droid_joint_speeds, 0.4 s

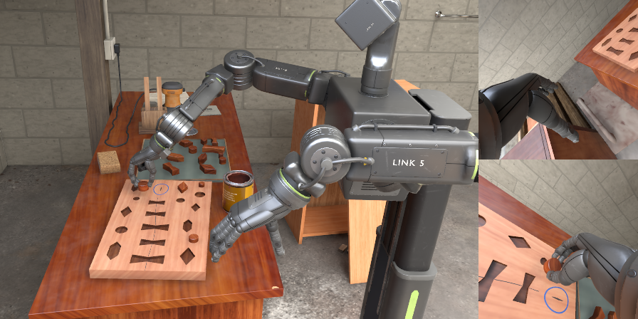R joints 98 26 -114 88 59 -63 87, 621 -103 77, 0 0 -100, 98 -19 0, 23, tips 13 21 105, 20 56 106, 5 57 105, -8 35 47, -18 35 43. L joints 47 127 -40 123 112 -50 9, 353 446 272, 0 0 -100, -100 0 0, 81, tips 13 10 103, 18 -89 104, 3 -90 105, -11 -90 102, -24 -88 86. Torso joints 789. Base. Camera 393 1040 720, -3 -90 -44, -100 1 4

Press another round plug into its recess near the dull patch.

[-0.15, -0.70, 0.14, -0.70, 0.12, -0.11, -0.06, 0.89, 0.000, 0.000, 0.000, 0.000, 0.000, 0.000, 0.000, 0.000, 0.000, 0.000, 0.000, 0.000, 0.000, 0.000, 0.000, 0.00, 0.00, 0.00, 0.00, 0.00, 0.00, 0.00, 0.00, 0.000, 0.000, 0.000, 0.000, 0.000, 0.000, 0.000, 0.000, 0.000, 0.000, 0.000, 0.000, 0.000, 0.000, 0.000, 0.001, 0.000, 0.000, 0.000]
